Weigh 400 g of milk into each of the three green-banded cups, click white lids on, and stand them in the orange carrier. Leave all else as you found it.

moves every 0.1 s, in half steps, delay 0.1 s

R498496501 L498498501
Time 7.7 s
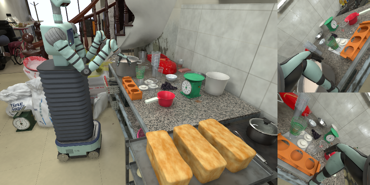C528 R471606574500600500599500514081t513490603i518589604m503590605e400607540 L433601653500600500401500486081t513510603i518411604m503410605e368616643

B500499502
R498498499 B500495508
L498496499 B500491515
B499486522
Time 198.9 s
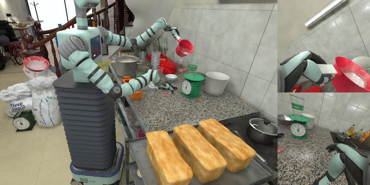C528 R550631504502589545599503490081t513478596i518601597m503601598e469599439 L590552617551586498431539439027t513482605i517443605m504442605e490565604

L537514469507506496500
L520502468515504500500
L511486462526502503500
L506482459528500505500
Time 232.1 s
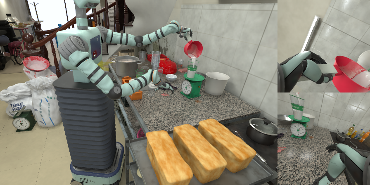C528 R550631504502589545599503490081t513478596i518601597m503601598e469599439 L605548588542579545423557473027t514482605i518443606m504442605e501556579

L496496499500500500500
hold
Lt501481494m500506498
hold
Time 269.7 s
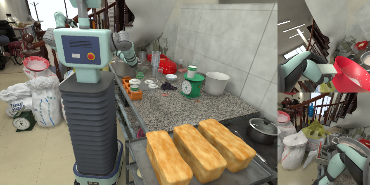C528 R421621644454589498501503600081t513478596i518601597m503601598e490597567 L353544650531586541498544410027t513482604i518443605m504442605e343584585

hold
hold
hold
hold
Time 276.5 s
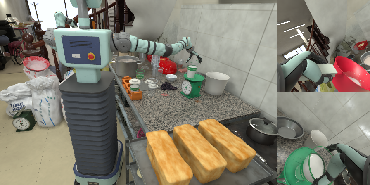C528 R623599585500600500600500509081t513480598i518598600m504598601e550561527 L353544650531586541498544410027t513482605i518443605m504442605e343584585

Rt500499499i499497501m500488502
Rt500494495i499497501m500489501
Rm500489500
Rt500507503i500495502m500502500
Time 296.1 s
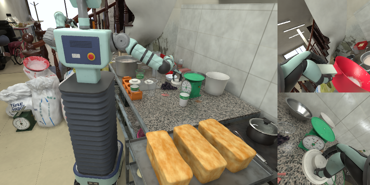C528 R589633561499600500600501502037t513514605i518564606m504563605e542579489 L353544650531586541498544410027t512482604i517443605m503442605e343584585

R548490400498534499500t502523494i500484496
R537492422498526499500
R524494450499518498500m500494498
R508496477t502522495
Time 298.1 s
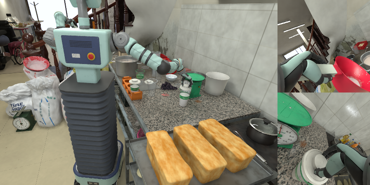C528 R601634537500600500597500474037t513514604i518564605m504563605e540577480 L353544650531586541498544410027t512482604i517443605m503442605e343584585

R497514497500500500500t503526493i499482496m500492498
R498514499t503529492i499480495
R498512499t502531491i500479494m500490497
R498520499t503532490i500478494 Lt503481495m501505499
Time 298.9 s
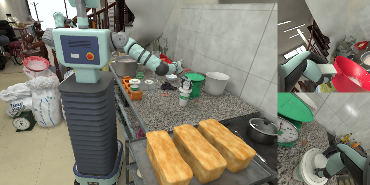C528 R601638537501600501597499474040t513513604i517567605m503566605e539579481 L351544650531586541498544410027t513482604i517443605m503442605e343584585

Ri500471492
R499530498
R499518498
R500502500
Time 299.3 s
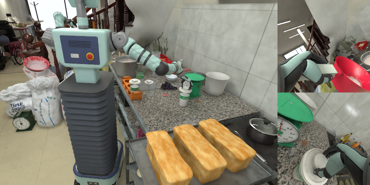C528 R601638537501600501597499474041t514513604i518568605m503566605e539579481 L352544649531586541498544410027t513482604i517443605m503442605e343584585

R500486500
R499472498
R498458499t503538487i498473493m500486497
R495454497t503536489i498474494m500487497
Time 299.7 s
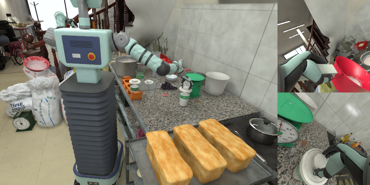C528 R601637538500600500597500474043t513512605i519568605m504566605e539578480 L354544650531586541498544410027t513482604i517443605m503442605e343584585

R493468498t503534489i499475494
Rt503533490m501488497
Ri500476494
hold
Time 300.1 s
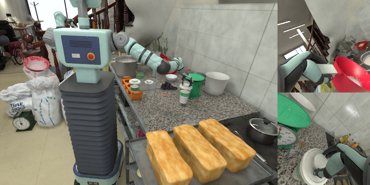C528 R601631537500600500597500474043t513512605i518568605m503567605e540576479 L353544650531586541498544410027t513482604i517443605m503442605e343584585

Rt503534490i499475494
hold
Ri498476495
hold
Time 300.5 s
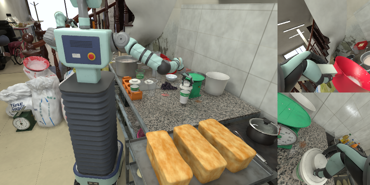C528 R601631537500600500597500474043t513511605i519568605m504567605e540576479 L353544650531586541498544410027t513482604i517443605m503442605e343584585

hold
hold
Rt504535489i499475494m500487497
hold
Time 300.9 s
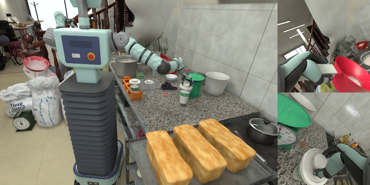C528 R601631537500600500597500474043t513511605i518568606m504567605e540576479 L353544650531586541498544410027t513482604i517443605m503442605e343584585

Rt504536489i499474494
hold
hold
hold
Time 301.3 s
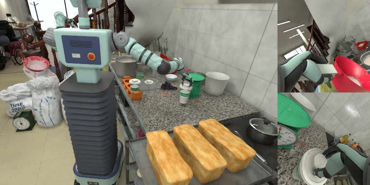C528 R601631537500600500597500474043t514511605i517568606m503566605e540576479 L353544650531586541498544410027t513482604i517443605m503442605e343584585

Rt503535489
hold
hold
hold
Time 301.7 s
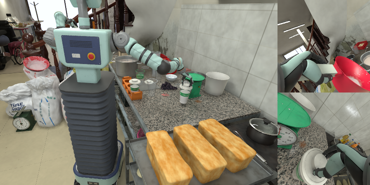C528 R601631537500600500597500474043t515511605i517568606m503566605e540576479 L353544650531586541498544410027t513482604i517443605m503442605e343584585

Rt501535490i500475494m501488497
hold
hold
Rt502534490i499476494m500489497
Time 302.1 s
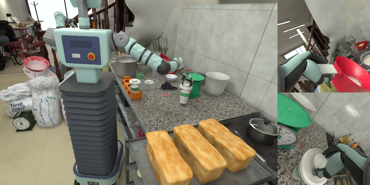C528 R601631537500600500597500474043t514511605i518568606m503566605e540576479 L353544650531586541498544410027t513482604i517443605m503442605e343584585

hold
Rt503533491i499477495
Rt503534490
hold
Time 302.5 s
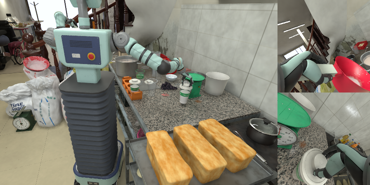C528 R601631537500600500597500474043t513511605i518567606m503566605e540576479 L353544650531586541498544410027t513482604i517443605m503442605e343584585

hold
hold
R494486508500496500500
R488476524500490500500
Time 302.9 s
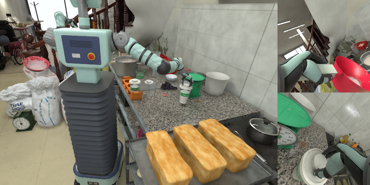C528 R601631537500600500597500474043t513511605i519567606m503566605e540576479 L353544650531586541498544410027t513482604i517443605m503442605e343584585

R479472547500480500500e514484513
R470472568500470500500
R464472582500464500500
R462470589500460500500
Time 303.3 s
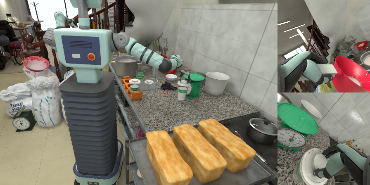C528 R597627548500600500599500489043t513511605i519567606m503566605e543574482 L353544650531586541498544410027t513482604i517443605m503442605e343584585

R460468591502458501500
R460468591502458501500
R462466591502460499500t504534490i498476494m501488497
R460468589502460499500
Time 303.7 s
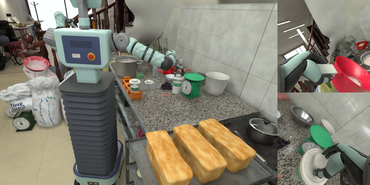C528 R589622568500600499598500520043t513511605i519567606m503566605e546573491 L353544650531586541498544410027t513482604i517443605m503442605e343584585

R457470586502458501500
R455470580502458501500
R451472573502458499500
R447474566500458500500t502535489
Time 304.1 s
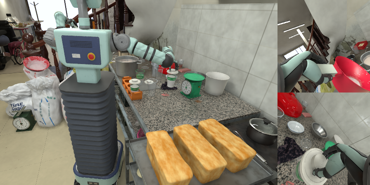C528 R580617588500600500587500549043t515511605i517567606m503566605e548572502 L353544650531586541498544410027t513482604i517443605m503442605e343584585

R441476557501458502500
R436478548502458501500
R432480539502458501500
R428482532502458501500
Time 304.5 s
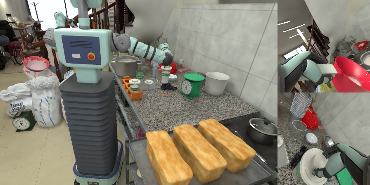C528 R567613601500600499567500574043t515511605i517567606m503566605e549572509 L353544650531586541498544410027t513482604i517443605m503442605e343584585

R424484524502458501500
R420486517501458502500
R415490508501458502500t501535490i500475494
R409490499501458502500
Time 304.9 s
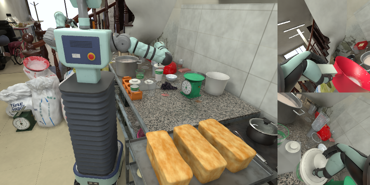C528 R551611607500600500540500592043t515511605i517567606m503566605e548572512 L353544650531586541498544410027t513482604i517443605m503442605e343584585

R404492490501458502500
R401494485501458502500
R397498478501458502500e494514500
R396498474501458502500e494516502
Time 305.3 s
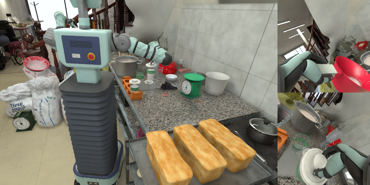C528 R531610606500600500509500600043t514511605i519567606m504566605e548572512 L353544650531586541498544410027t513482604i517443605m503442605e343584585

R398496473501458502500t502534490i499476495e496512507
R396498474501456502500e493514514
R396498474499456502500e494514522
R398500473499458502500e491518527
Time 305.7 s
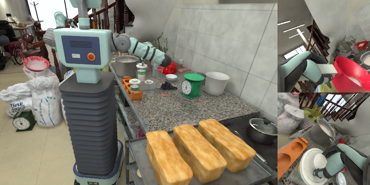C528 R508611601500600500477500597043t514511605i519567606m504566605e547576513 L353544650531586541498544410027t513482604i517443605m503442605e343584585

R413506478501466502500
R433514483501474502500
R461522487499484502500
R484522494t503533491i498477495m500489497
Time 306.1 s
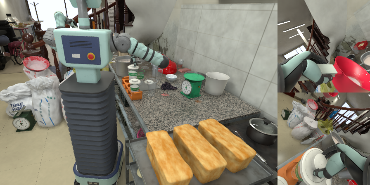C528 R490614596500600500452500588043t513511605i519567606m504566606e545580517 L353544650531586541498544410027t513482604i517443605m503442605e343584585

R495512497500498500500
hold
hold
hold
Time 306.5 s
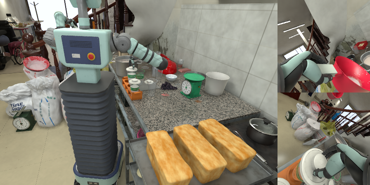C528 R488618596500600500449500586043t514511605i519567606m504566605e543583517 L353544650531586541498544410027t513482604i517443605m503442605e343584585

hold
hold
hold
R497514495
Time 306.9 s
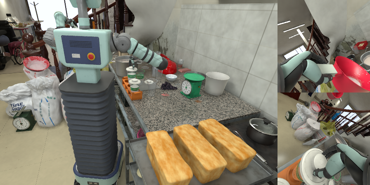C528 R488618596500600500450500586043t514511605i519567606m504566605e543583517 L353544650531586541498544410027t513482604i517443605m503442605e343584585

R495536495
R497546495502500499500
R497546497e479534483
R497544497e478532487
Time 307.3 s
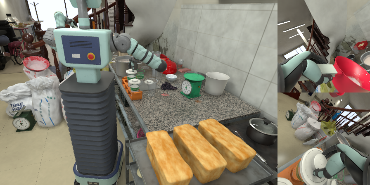C528 R488625595500600500450500586043t514511605i519567606m504566606e541587515 L353544650531586541498544410027t513482604i517443605m503442605e343584585

R497542497500500500500e483526490
R499534498
R499524498
R498510499
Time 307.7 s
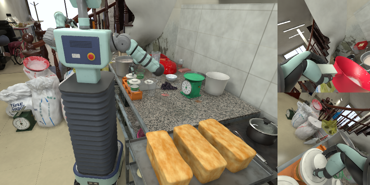C528 R487635595500600500450500586043t514511605i519567606m504566606e537593513 L353544650531586541498544410027t513482604i517443605m503442605e343584585

hold
Rt504534491
hold
hold
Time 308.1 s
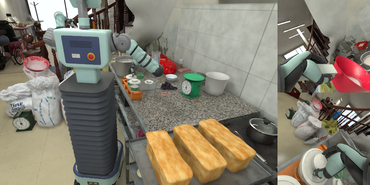C528 R487637595500600500450500586043t514511605i519567606m504566605e536594512 L353544650531586541498544410027t513482604i517443605m503442605e343584585

hold
hold
hold
hold
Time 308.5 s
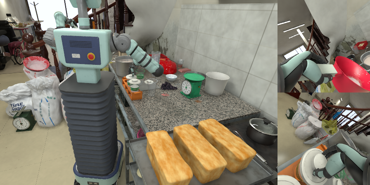C528 R487637595500600500450500586043t514511605i519567606m504566605e536594512 L353544650531586541498544410027t513482604i517443605m503442605e343584585

Rt502522496i499485497m500493498
Rt500504500i500497500m500499500
Rt500499500i500501500m500501500 Lt501481496m500506498
Rt500499500i500502500m500502500
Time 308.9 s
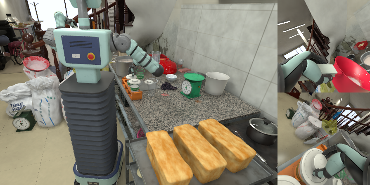C528 R487637595500600500450500586044t514510605i518567606m504566605e536594512 L353544650531586541498544410027t513482604i517443605m503442605e343584585

Rt500499500i500502500m500502500
Rt500498500i500503500m500503500
Rt500493499i500507500m500507500
Rt500490499i500511500m500512500
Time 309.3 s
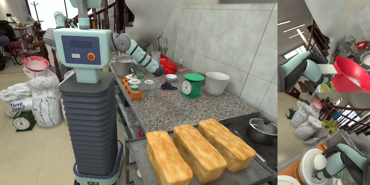C528 R487637595500600500450500586050t514507605i519570606m504569606e536594512 L353544650531586541498544410027t512482605i517443605m503442605e343584585

Rt499487499i499512500m500515500
Rt499486499i499516497m500517499
Rt499485496i499517494m500518496
Rt500485494i500517491m500516493
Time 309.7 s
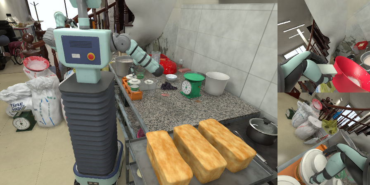C528 R487637595500600500450500586078t513494604i518585606m503584606e536594512 L353544650531586541498544410027t512482605i517443605m503442605e343584585

Rt501487493i500515491m500514492
Ri500511493m500508495
Ri500506495
Rt499498498i500503497m500501499
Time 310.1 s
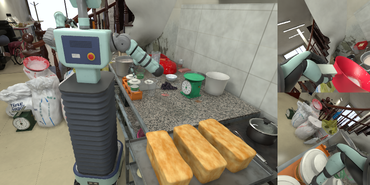C528 R487637595500600500450500586081t514478597i518601598m503602598e536594512 L353544650531586541498544410027t512482605i517443605m503442605e343584585

Ri500503497
Ri500503497 Lt503481495
Ri500503497
hold
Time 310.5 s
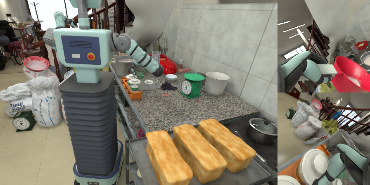C528 R487637595500600500450500586081t513476596i517602598m503603597e536594512 L353544650531586541498544410027t512482605i517443605m503442605e343584585

hold
Ri501503497
Ri501503497
Ri501503497
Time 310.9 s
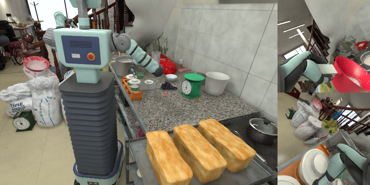C528 R487637595500600500450500586081t513476596i517602598m503603597e536594512 L353544650531586541498544410027t513482605i517443605m503442605e343584585

Ri500503497
Ri500503497
Ri500503497
Ri500503497
